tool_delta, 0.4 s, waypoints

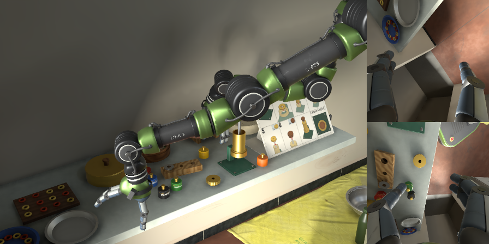R 86 848 1532, 3 97 -23, 70 -19 -69, 88, tips 0 -53 145, 12 52 147, -12 52 147. L -215 822 1043, -46 88 12, 85 48 -22, 126, tips 0 75 145, 12 -74 147, -12 -74 147. Base. Camera 1061, -2 45 89, 100 4 0

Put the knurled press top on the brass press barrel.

R508481596519518467501t500500500i500500500m500500500 L500500500 B500500500
